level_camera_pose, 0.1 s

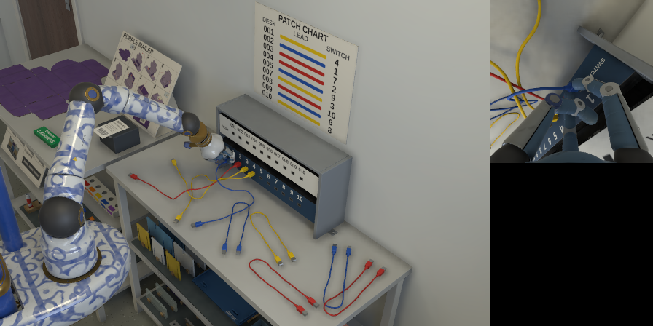R -61 1199 1642, 45 82 37, 62 -58 53, 20, tips 0 28 103, 12 3 143, -12 3 143. Base. Camera 1291, 0 59 80, 100 0 0
R485800660545582537562442553020t500500500i500500500m500500500 B500500500

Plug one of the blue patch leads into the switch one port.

R486800661545582537562442553005t500500498i485499493m515499492
